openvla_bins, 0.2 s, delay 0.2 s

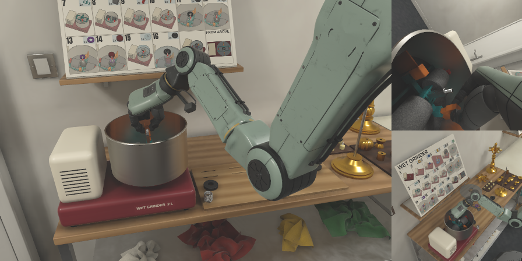R -148 -7 868, -9 61 78, -99 3 -14, 0, tips 15 42 147, 22 67 150, 8 54 76, -13 52 68. Base. Camera 562, -3 -90 -43

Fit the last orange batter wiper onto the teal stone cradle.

128 129 129 128 126 129 0 128 128 128 128 128 128 128 128 128 128 128 128 128 128 128
